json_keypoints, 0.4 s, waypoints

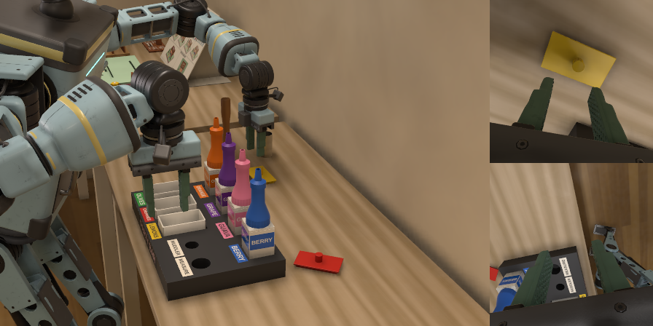R 349 -433 292, 0 0 -100, -94 -35 0, 45. L 487 251 90, -1 1 -100, 53 -85 -2, 40. Base. Camera 509 -1392 829, -3 90 -43, 100 3 -1
{"right": {"points": [349.4, -433.2, 412.0, 380.0, -421.8, 292.0, 318.9, -444.7, 292.0]}, "left": {"points": [487.6, 249.0, 209.8, 502.7, 225.3, 89.3, 470.6, 276.1, 90.3]}, "base": [0.0, 0.0, 0.000]}

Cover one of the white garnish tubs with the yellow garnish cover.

{"right": {"points": [349.2, -433.4, 412.3, 379.8, -421.9, 292.3, 318.8, -444.8, 292.3]}, "left": {"points": [498.9, 252.3, 181.6, 515.3, 228.7, 61.3, 482.7, 279.3, 62.0]}}
